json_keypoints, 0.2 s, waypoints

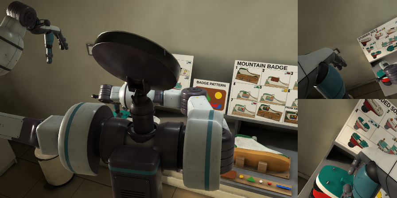R 628 324 217, 4 -3 -100, 96 -27 5, 16, tips 24 33 133, 25 84 135, 9 54 93. L 454 522 681, 0 0 -100, -100 0 0, 119, tips 21 14 152, 30 -130 154, 6 -130 154. Base. Camera -634 -244 1216, 79 26 -56, 24 -97 -10
{"right": {"points": [623.3, 327.7, 336.9, 611.0, 329.3, 216.3, 645.4, 319.7, 217.9], "thumb": [24.0, 33.0, 133.0], "index": [25.5, 83.9, 135.0], "middle": [8.8, 54.4, 92.8]}, "left": {"points": [454.0, 521.9, 801.4, 384.5, 521.7, 681.5, 523.5, 521.6, 681.4], "thumb": [21.4, 13.5, 151.9], "index": [29.9, -129.6, 153.6], "middle": [5.8, -130.1, 154.5]}, "base": [0.0, 0.0, 0.000]}

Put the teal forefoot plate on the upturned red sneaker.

{"right": {"points": [618.3, 303.2, 350.2, 600.6, 305.0, 229.3, 644.9, 292.6, 231.4], "thumb": [24.0, 26.2, 134.5], "index": [24.9, 89.6, 135.4], "middle": [8.8, 54.4, 92.9]}, "left": {"points": [453.9, 521.4, 801.8, 384.4, 521.3, 681.8, 523.4, 521.2, 681.8]}, "base": [-0.1, 0.0, 0.000]}
